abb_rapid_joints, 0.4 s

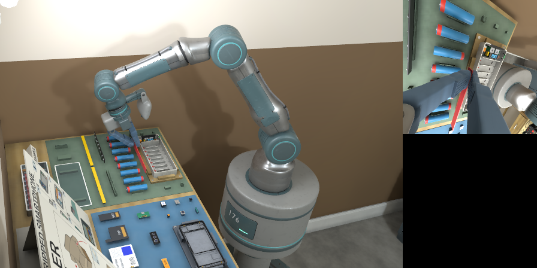R joints 37 30 89 -7 83 -102, 405 -321 63, -38 12 -92, -85 36 39, 1. Torso joints 36. Base. Camera 1198 658 958, -63 -55 -55, -71 69 13
MoveAbsJ [36.9,30.0,89.4,-7.4,82.7,-102.1], vmax, fine, tool0;
g_MoveTo 1.0;
Set_torso [36.2];
Set_base [0.0,0.0,0.0];

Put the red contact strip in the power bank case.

MoveAbsJ [39.7,26.4,96.1,-9.0,79.3,-103.8], vmax, fine, tool0;
g_MoveTo 0.0;
Set_base [0.1,0.0,0.0];
